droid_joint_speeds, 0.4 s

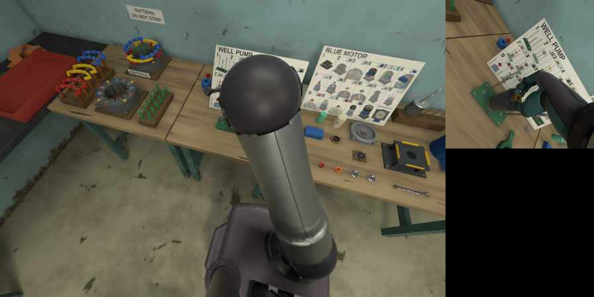R joints -56 37 -30 98 9 14 7, 550 282 174, 4 -12 -99, 94 34 -1, 16, tips 14 32 124, 24 62 125, 6 63 125, -10 42 56, -22 42 51. Torso joints 670. Base. Head 17 61. Camera 4 174 777, 46 14 -88, 29 -96 0

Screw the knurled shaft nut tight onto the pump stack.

[-0.52, 0.78, -0.89, -0.69, 0.18, 1.42, 1.87, 0.99, 0.000, 0.000, 0.000, 0.000, 0.000, 0.000, 0.000, 0.000, 0.000, 0.000, 0.000, 0.000, 0.000, 0.000, 0.000, 0.000, 0.000, 0.000, 0.000, 0.00, 0.00]
